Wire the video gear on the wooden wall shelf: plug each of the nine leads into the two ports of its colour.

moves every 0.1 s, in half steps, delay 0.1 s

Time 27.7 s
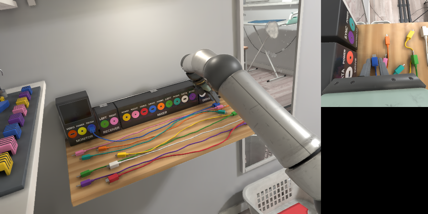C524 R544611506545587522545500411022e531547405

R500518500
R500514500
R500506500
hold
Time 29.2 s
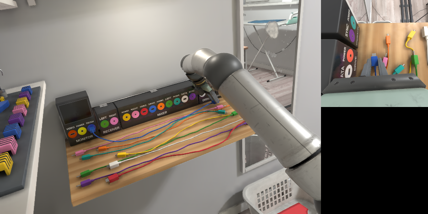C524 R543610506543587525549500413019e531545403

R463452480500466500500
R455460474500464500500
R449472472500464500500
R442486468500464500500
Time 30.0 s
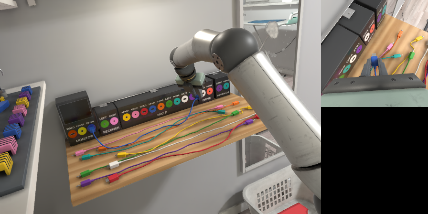C524 R521598494525586544586500450019e534528384

R435500463499462502500
R435500463499462502500
R435500463500462500500
R436500462500464500500
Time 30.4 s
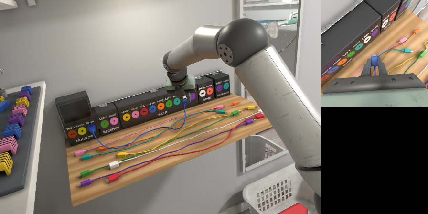C524 R507598486511587549597501476019e536523377

R435498463500464500500
R435500463500462500500
R438504467500462500500
R445510476500462500500
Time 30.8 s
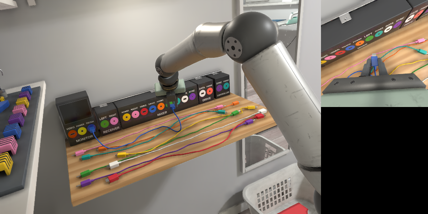C524 R492598477497586550600500505019e538521374

R451516488500464500500
R462520501499468502500
R470522513499474502500
R479516519500484500500
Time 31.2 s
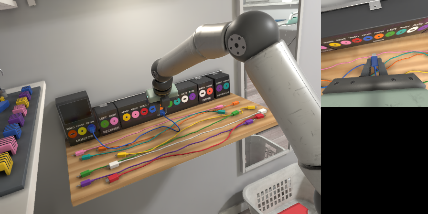C524 R482601474484586548595500532019e540521376

R486508518500492500500
R493502510
hold
hold
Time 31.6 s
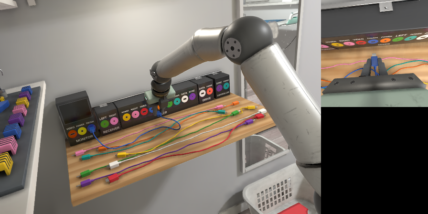C524 R478603478480586546592500539019e539523380

hold
hold
R497500507
R493500517
R488502528
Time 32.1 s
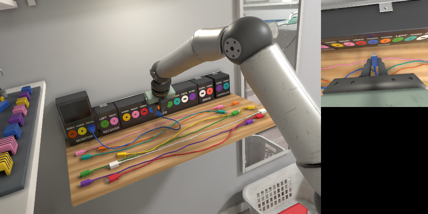C524 R478603478480586546592500539019e539524381

R487502531
R487500531
R488500528502500501500
R490500524
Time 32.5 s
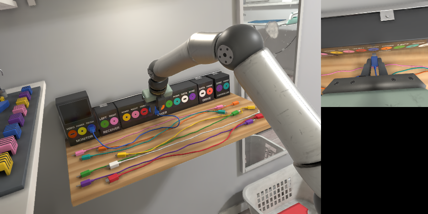C524 R475603485480587546592500539019e536528386

R492500518
R494500515
R493500517
hold
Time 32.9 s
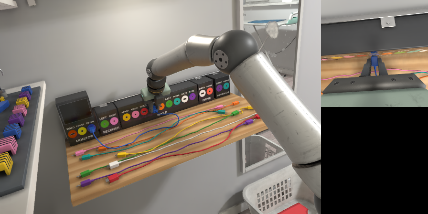C524 R474603488480587546592500539019e534530389

hold
hold
R495500511
R494500515
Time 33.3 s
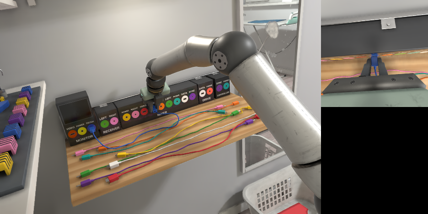C524 R474603489480587546592500539019e534531389

R493500517
R492502518506500502500
hold
hold
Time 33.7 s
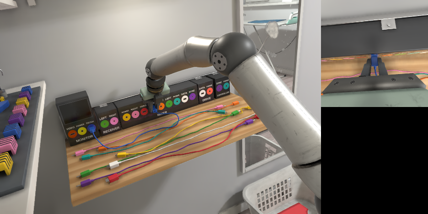C524 R474603489481587545592500539019e534532390

R495500511
R496500505506500502510
R497500503
hold
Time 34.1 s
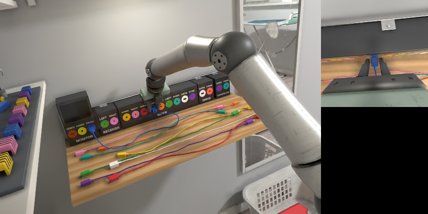C524 R473603490480586546592500539029e534531389

R501498498
hold
R502494494
R505490489
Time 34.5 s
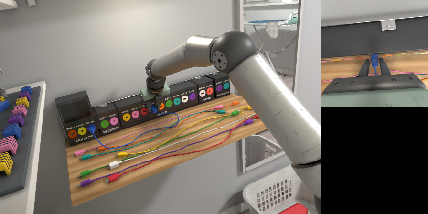C524 R473603489480586547592500539029e534531389

R505484483500498500500
R504482476500496500500
R494482458502490501500
R481484444502480501500
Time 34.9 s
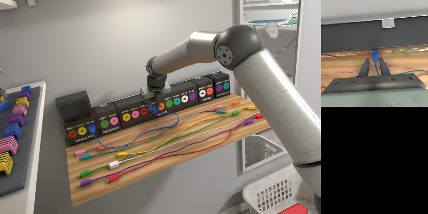C524 R474600485478586547591500541029e536528386

R460486437502470501500
R440492437502466501506
R422496443502464501500
R410498450500462500500
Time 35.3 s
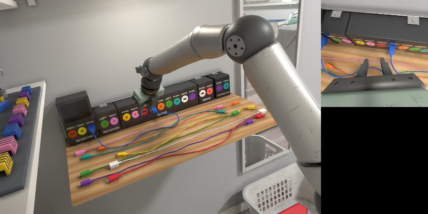C524 R463597471468585542579500561035e540523380

R405500457500462500500
R403500456499462502500
R404500454497462501500
R405500457500462500500
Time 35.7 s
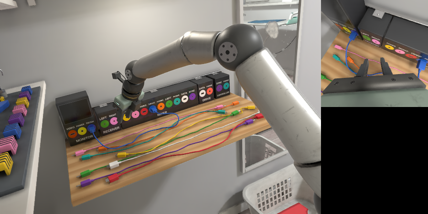C524 R443597461457585531558500581035e535527384

R403500456500462500500
R404500454499462502500
R408502456502462505500
R412502458503464508500
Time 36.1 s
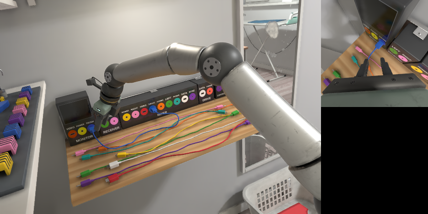C524 R421597451449584517532500595035e527536389

R423510462502464510500
R439520469502464512500
R458530477500466515500
R470538483500468515500
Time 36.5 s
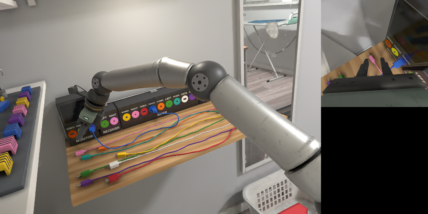C524 R406600443440580503505500600035e519547394

R481534488499474513500
R487524490500480511500
R493512495499488506500
hold
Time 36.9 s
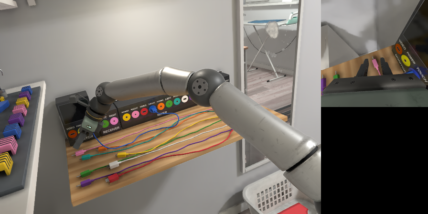C524 R402607440434575491487500599035e519554401

hold
hold
hold
R500510500
R501520498500498500500
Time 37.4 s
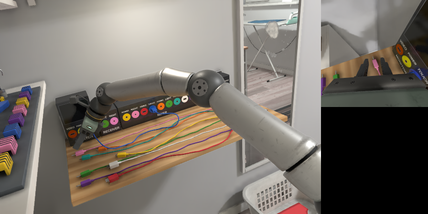C524 R402607440434574491486500599035e519555402

R499528497
R498528499500498500500
R498524499
R500518500
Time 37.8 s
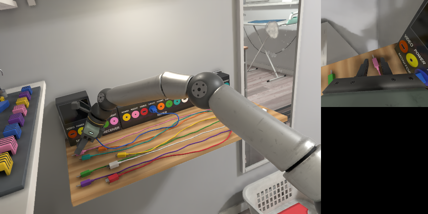C524 R402613440434574490485500599035e519556403

hold
hold
R500500500500498500465
hold
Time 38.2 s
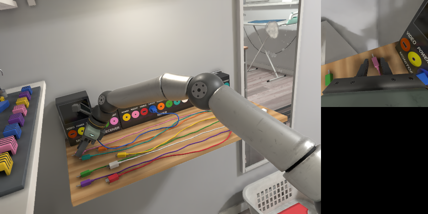C524 R402614440434574490484500599035e519557403

R500502500500500500500
hold
hold
hold
R500490500
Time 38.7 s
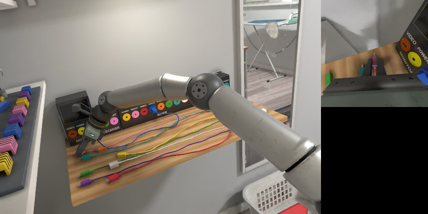C524 R402614440434574489484500599014e519557404

R502478501500502500500
R507468503501508498500
R513464506501514494500
R519464506499522491500
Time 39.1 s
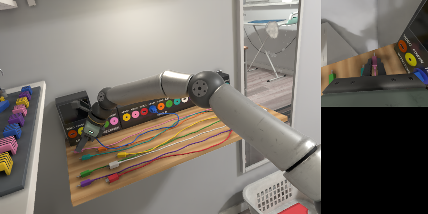C524 R402610440434575491487500599014e520555402

R525468508500530489500
R528470510501532487500
R529472513499532487500
R533478514498534488500
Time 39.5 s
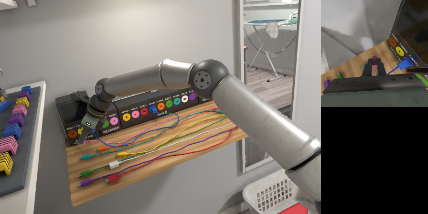C524 R408603442440580504507500600014e521546395

R538484514498534488500
R542492514499534491500
R544498515498534495500
R546498515499534497500
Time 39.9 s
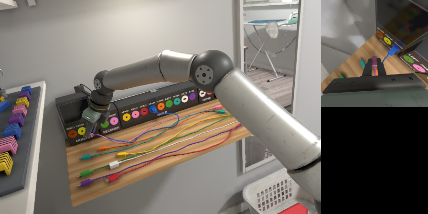C524 R416600445449584518533500595014e522538387

R547500516500534500500
R546502515502536501500
R547500516502536501500
R544500515503534503500
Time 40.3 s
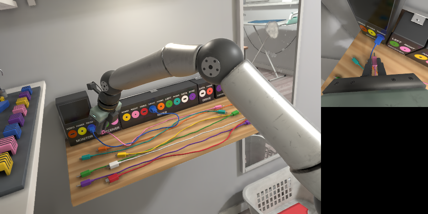C524 R426600449456584530557500582014e525532380

R543500516506534507500
R537506516508534508500
R530510515508532506500
R521514518510532507500
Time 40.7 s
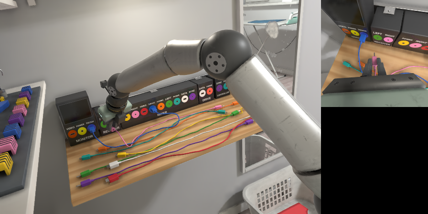C524 R435600452462581544576501565014e526527372

R515518520510532507500
R507518520509528504500
R503514523507522503500
R497508523506514502500
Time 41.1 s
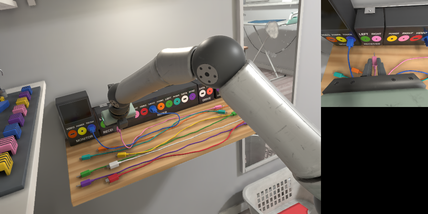C524 R439604457470576558589500546014e519529365

R497504518
R498502510500502500500
hold
hold
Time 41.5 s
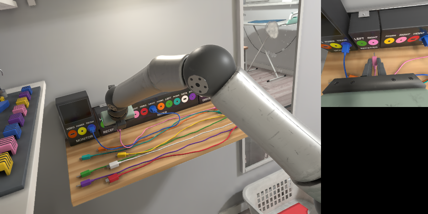C524 R438605460473574561592500539014e516532365

hold
hold
R494496508
R491494516
R490494524
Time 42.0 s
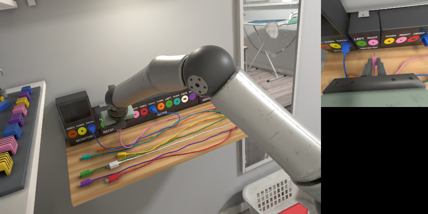C524 R438604461473574561592500539014e516532366

R488492528
R487496529
R487498525
R491498520
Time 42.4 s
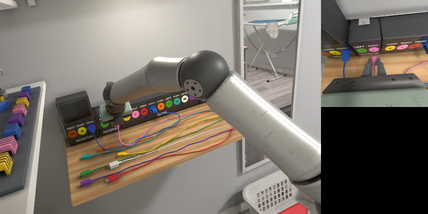C524 R435603467474574561592500539014e514535370

R492498518
R493500517
R494500513
R496500509
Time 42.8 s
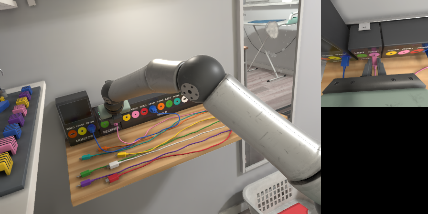C524 R434603470474575561592500539014e513538374

hold
hold
R494502513
R492502518
R490502522
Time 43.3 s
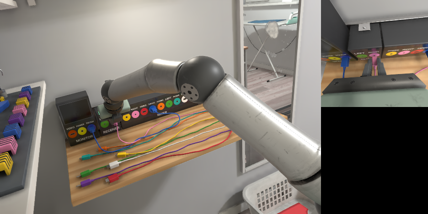C524 R434603471474575561592500539014e513539374

R490502522506500502500
R491504520509500504500
R489506519510498507500
R490506518508498506500
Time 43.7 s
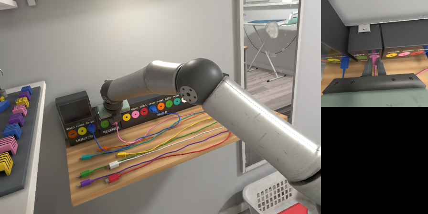C524 R433603472475574562592500539014e512540375

hold
hold
R493502510
R497498503506500502510
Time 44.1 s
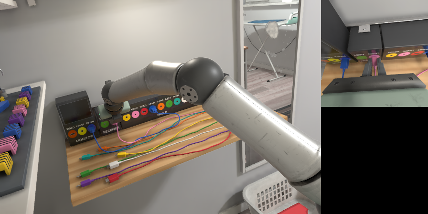C524 R433603472473573563592500539014e512539374

hold
R500500500
hold
R501498498
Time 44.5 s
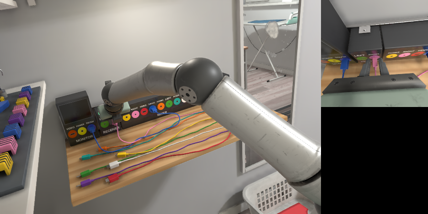C524 R433603472473572564592500539024e512539373

R503492493
R508486486
R519480480500506500500
R533480479498512499500
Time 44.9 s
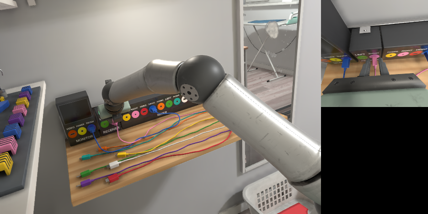C524 R434601470473571565592500539024e513537371

R555482484496520498500
R572486494496530498500
R581492509496536500500
R587498520494538499500
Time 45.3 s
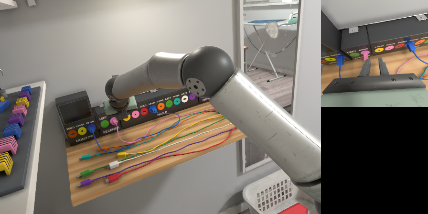C524 R445597467483573567597500525024e515532364

R591500531494538499500
R589500530494538499500
R591502531494538498500
R591502532494538498500
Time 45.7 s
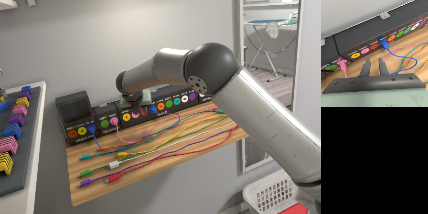C524 R465597473502576565600501496024e517531364

R589502532496536500500
R589500530495536502500
R591500531495538502500
R589500530495538502500
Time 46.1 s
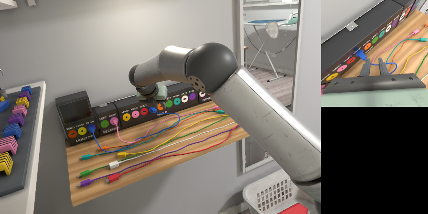C524 R485597480520578559595500468024e518531368

R589500530495538502500
R589500530495538502500
R589502530497538503500
R589500530497538503500
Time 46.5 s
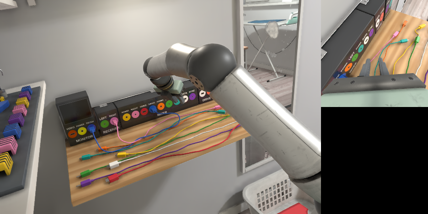C524 R505597486534581548581500442024e519534376

R589502530497536503500
R589502530497536503500
R588502527497538503500
R580508526497538503500
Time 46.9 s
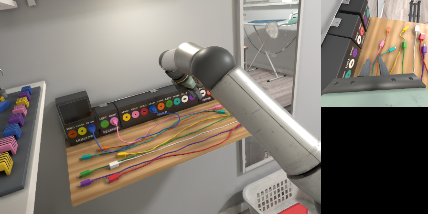C524 R525597493544583535562500421024e522537386

R565518521498536504500
R548528514498536506500
R535540509498538506500
R527544507498536504500
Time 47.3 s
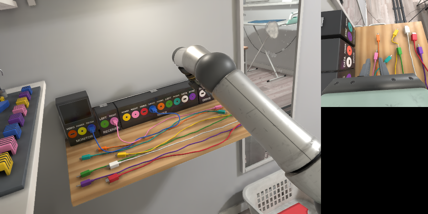C524 R540601497549585519537500407024e525544397

R518538503498528504500
R514528502499520502500
R506514501501512503500
R502506501
